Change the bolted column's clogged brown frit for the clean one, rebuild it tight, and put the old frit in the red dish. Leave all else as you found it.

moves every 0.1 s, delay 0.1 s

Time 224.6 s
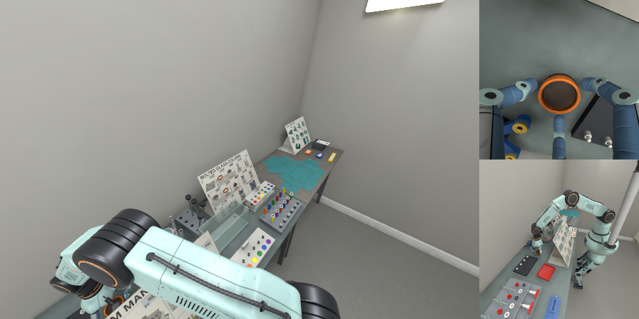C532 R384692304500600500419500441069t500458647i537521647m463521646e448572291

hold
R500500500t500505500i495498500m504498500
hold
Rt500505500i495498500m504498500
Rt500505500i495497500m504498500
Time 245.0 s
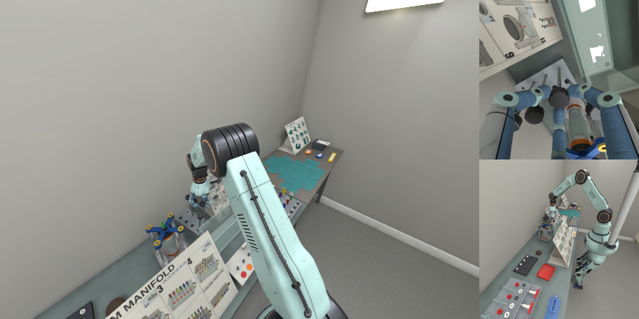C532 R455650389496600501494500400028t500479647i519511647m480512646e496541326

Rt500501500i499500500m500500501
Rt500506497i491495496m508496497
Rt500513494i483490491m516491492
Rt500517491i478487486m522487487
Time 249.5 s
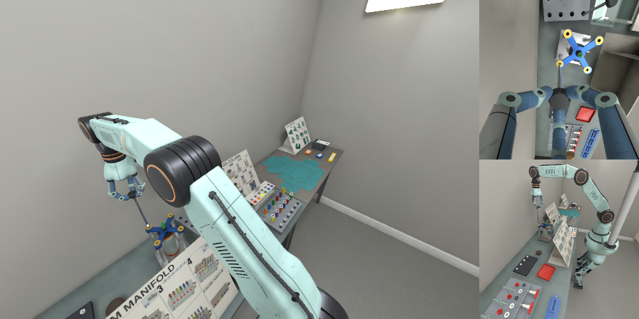C532 R404602357499600501543501410023t500481646i516509646m482510646e477541308

R501504499
R501501498
R501500498
R500500498
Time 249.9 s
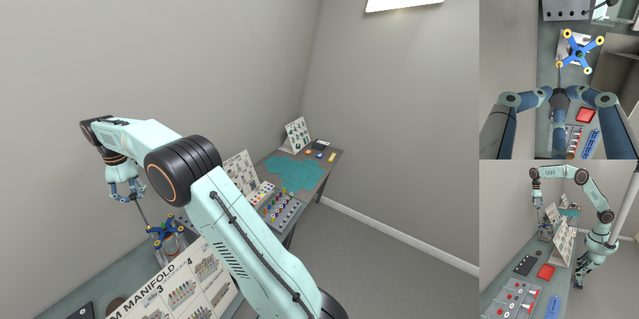C532 R404604356499600501543501410023t500481646i516509646m482510646e477541308

R500500498
R501500498
R501502499
R500504500
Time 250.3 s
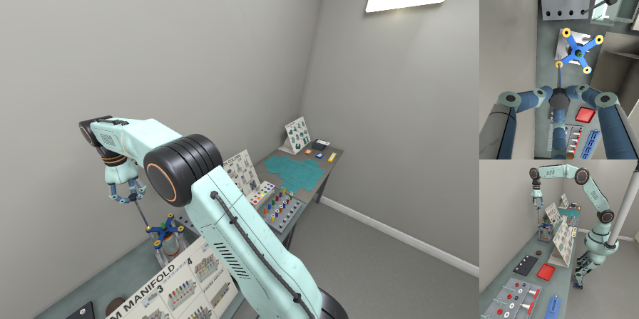C532 R404604356499600501543501410023t500481646i516509646m482510646e477540308

R500503500
R500501500
hold
hold
R499505500
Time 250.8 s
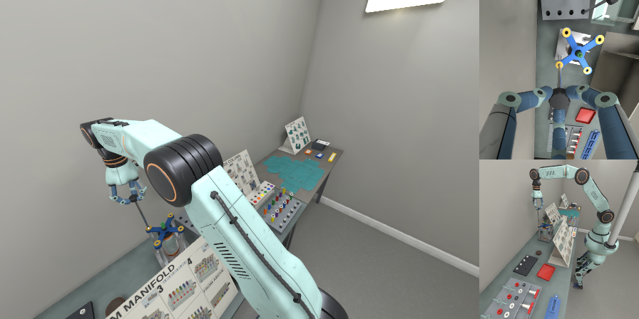C532 R404605356499600501543501410023t500481646i516509646m482510646e477540308

R499511500
R498515500
R498519501
R498528501
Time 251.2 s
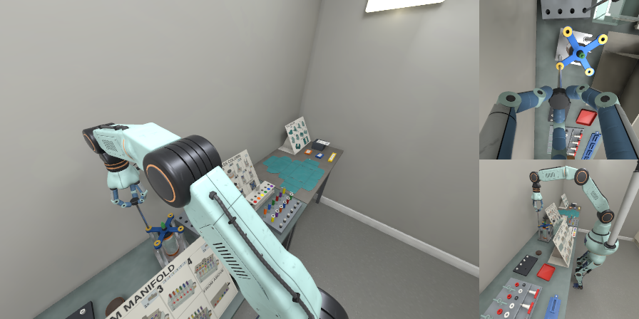C532 R404610356499600501543501410023t500481646i516509646m482510646e477541308

R498535501
R499540500500500500500
R500542499
R500542499
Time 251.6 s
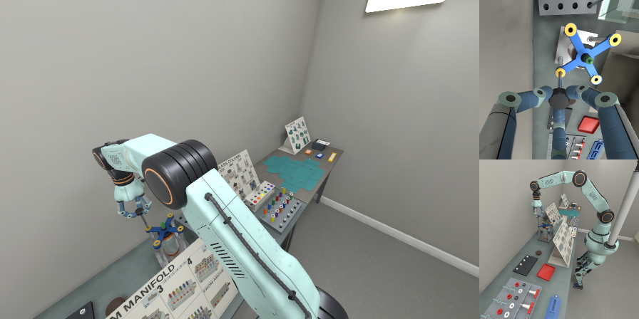C532 R403626356499600500543500410023t500481646i516509646m482510646e475544309

R500539500500500500500
R501533500
R500524500
R500517500
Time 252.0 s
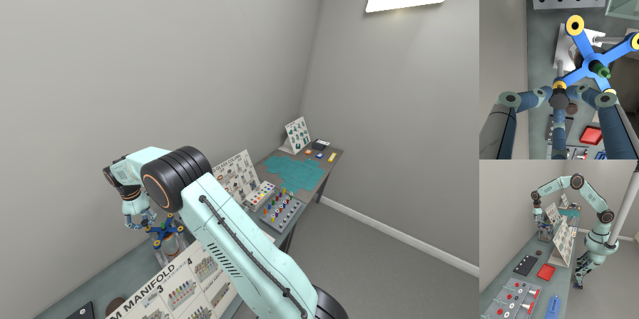C532 R403642356500600500543500410023t500481646i516509646m482510646e472548311

R500510500500500500500
R500505500
hold
hold
R500502500500522500500t500514493i482489490m519489489
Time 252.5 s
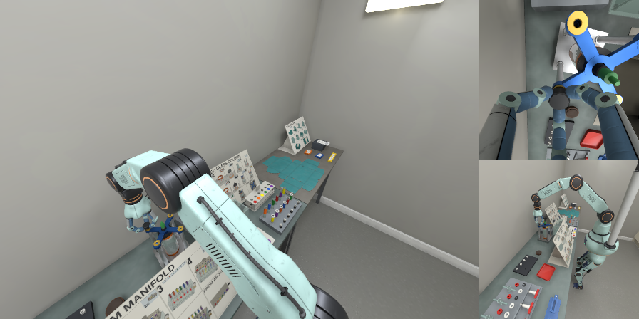C532 R403646356500600500543500410023t500481646i517509646m482510646e470550312

R500502500500544500500t500513494i483490491m518489490
R500501500500552500500i484490491m517489490
R500502500500552500500t500512494
R500502501499552500500i485490492m516490491
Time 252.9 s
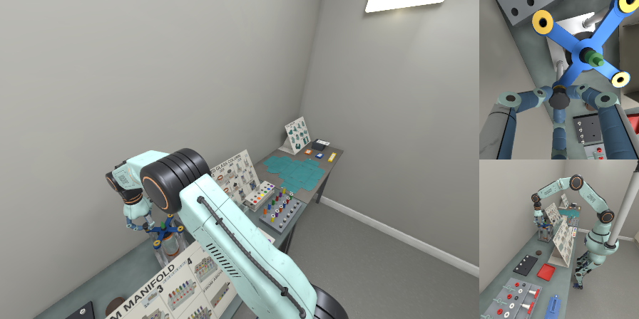C532 R403646356500600500493500400023t500481646i517509646m482510646e470550312

R500502501499552500500t500512495
R500502501500552500500i485491492
R500502500500552500500
R499502499500552500500m515491491
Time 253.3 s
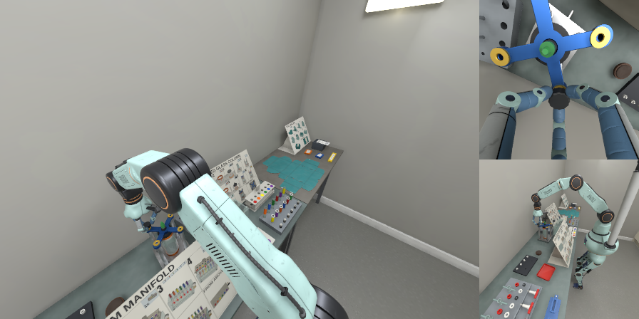C532 R403646356500600500425500434023t500481646i517509646m482510646e470550312

R499502500499552500500
R500502500499552500500
R500502500500552500500
R500502500500553500500
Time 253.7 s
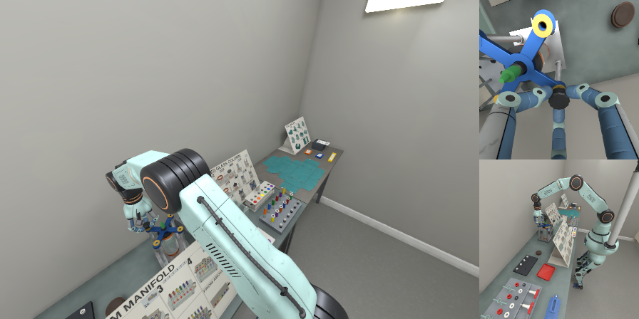C532 R403646356500600500401500515023t500481646i517509646m482510645e470550312

R500502500500553500500
R500502500500552500500
R500502500500552500500
R500502500500553500500
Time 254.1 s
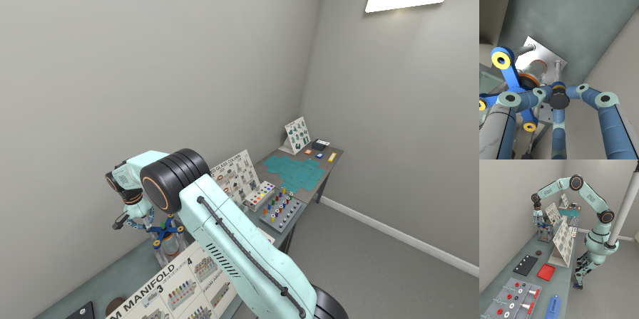C532 R403646356500600500433500574023t500481646i517509646m482510645e470550312

R500502501500553500500
R500502501500552500500
R500502501500552500500
R500502500500552500500
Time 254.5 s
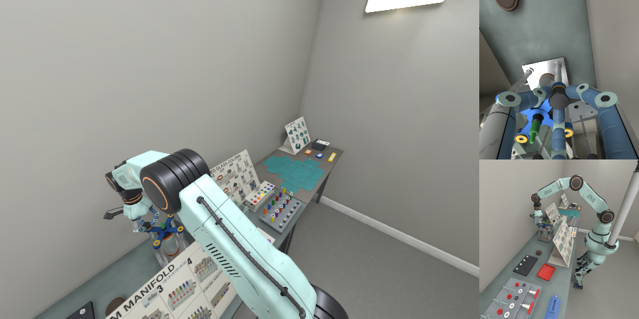C532 R403646356500600500506500600023t500481646i517509646m482510645e470550312

R499502501500552500500i487493493m516492492
R499502501500552500500
R499502501500552500500
R499502501500553500500
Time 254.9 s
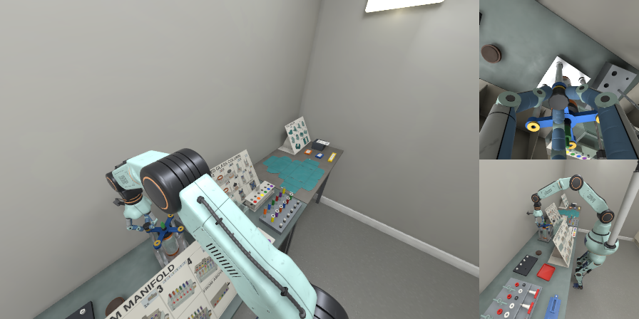C532 R403646356500600500580500560023t500481646i516510646m481510645e470550312

R499502501500552500500
R499502501500553500500i486490493m515490492
R499502501500549499500t500508496i489493495m512492494
R499502501500530499500t500503499i496497499m504497499
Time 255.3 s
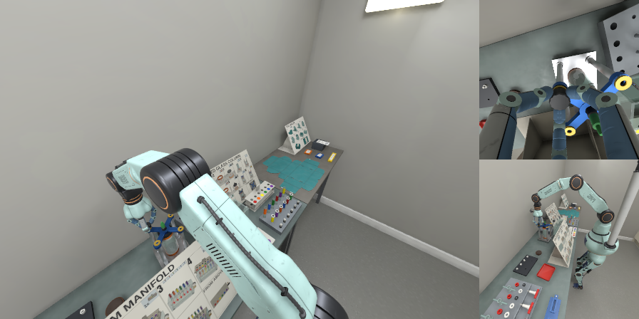C532 R403646356499600500600501495023t500482646i517510646m482511645e470550312

R499502501500511500500t500499500i501500500m499500500
Rt500496500i502501500m497501500
Rt500494500i504502500m496502500
Rt500492500i506503499m494502500
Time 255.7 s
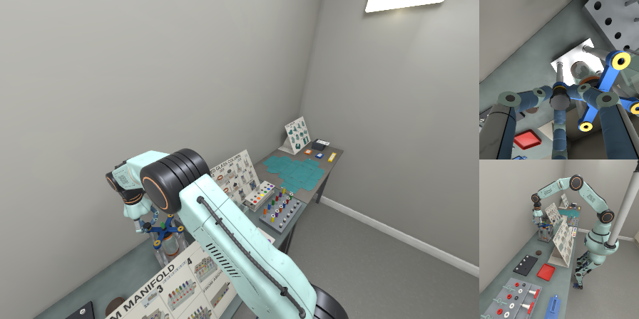C532 R403646356500600500595500469027t500480646i519511647m480512646e470550312

Ri505503500m494502501
Ri503502500m498500500
Rm501500501
hold
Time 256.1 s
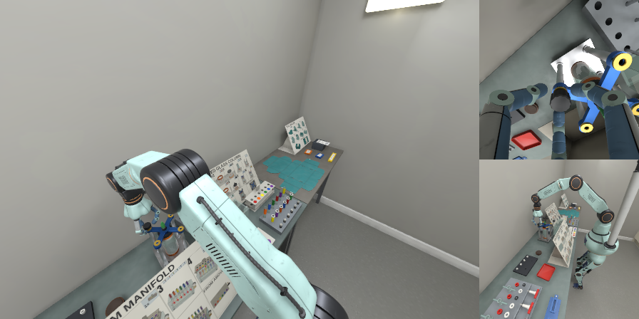C532 R403647356500600500595500469040t500472646i524514646m475514647e470551312

hold
R500493500
R500485500
R501477500
R502473502500498500500
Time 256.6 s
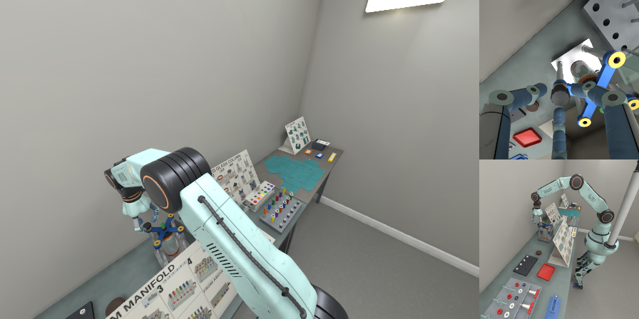C532 R403641356500600500595500469039t500472646i524514646m476514647e472548311

R506477506500486500500
R511485510500471500500
R513492514500459500500
R514497514500452499500
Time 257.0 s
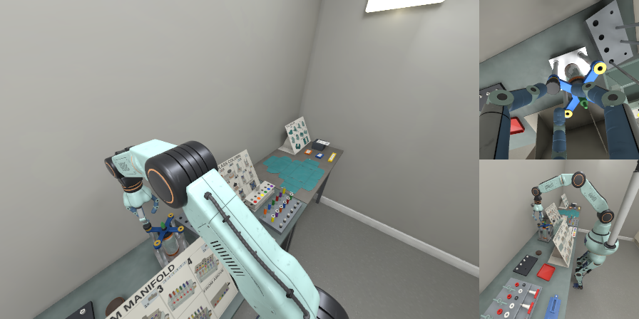C532 R407633360499600500600501507039t500472646i524514646m476514647e475545312

R515500514500449499500
R515500515500448500500
R515500515500447500500
R515500515500447500500
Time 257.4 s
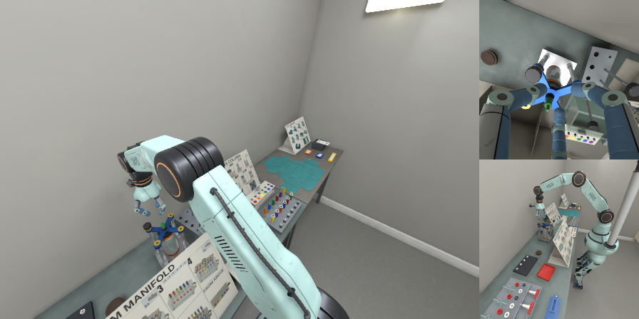C532 R413633366500600500573500569039t500472646i524514646m476514647e477545314

R515500515500448500500
R515500515500448500500
R515500514500448500500
R515500514500448500500
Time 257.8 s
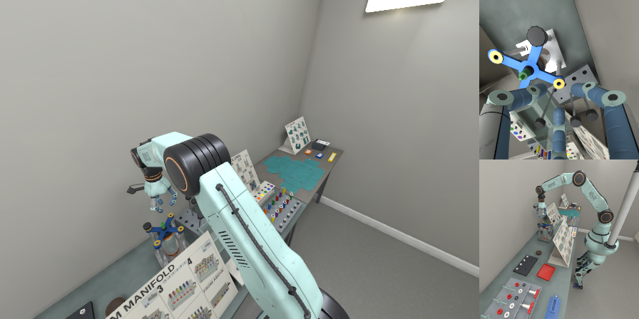C532 R419633372500600500502500600039t500472646i524514646m476514647e481544317

R515500514500448500500
R515501515500447500500
R515501515500448500500
R515501515500448500500
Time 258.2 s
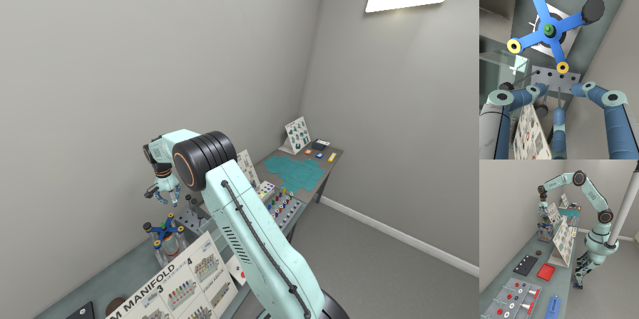C532 R426633379499600500430500572039t500472646i524514646m476514647e484543319

R515501514501448500500
R515501515501447500500
R515501515500447499500
R515502515500448499500
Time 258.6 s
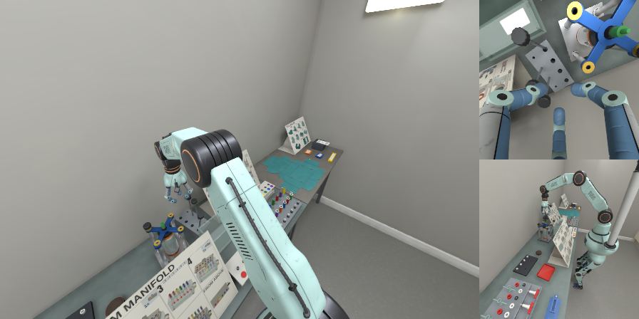C532 R433634385499600500400499501039t500472646i524514646m476514647e486544322

R515502514500448500500
R515502514501448500500
R514502514501447500500
R514504514500448500500
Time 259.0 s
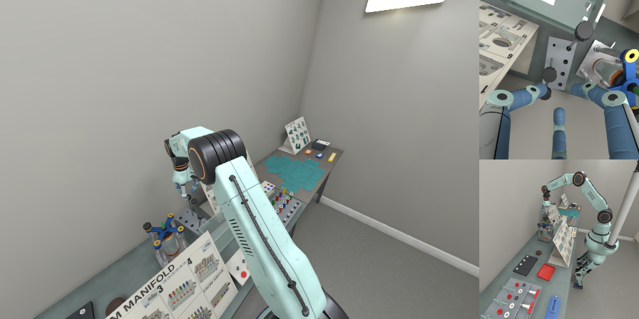C532 R439635391500600500429500430039t500472646i524514646m476514647e489545325

R511508511500448500500
R508511508500452500500
R504508503500470500500
R501503501501489500500
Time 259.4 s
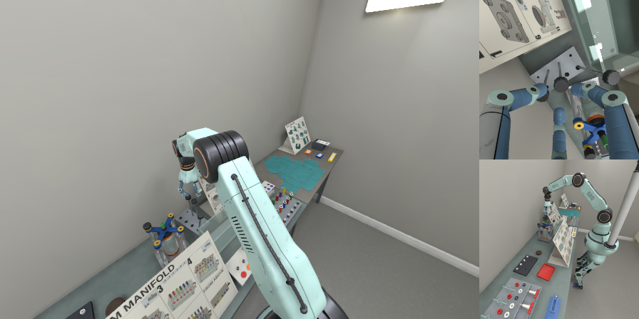C532 R444638396500600499493499400039t500472646i524514646m476514647e490546328

hold
hold
R498507497501501499500
R497514495502500499500
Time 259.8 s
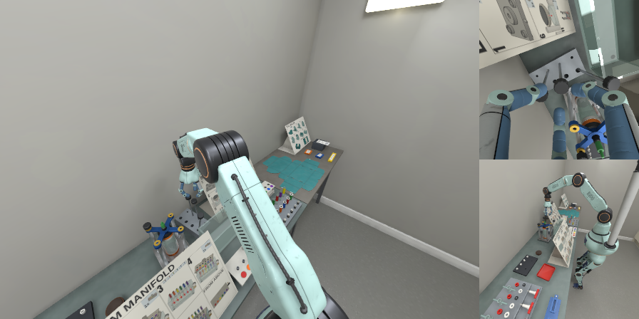C532 R444639396500600501497501400039t500472646i524514646m476514647e490546328

R498519496502500499500
R499519498502500499500
R499518499
R500516500
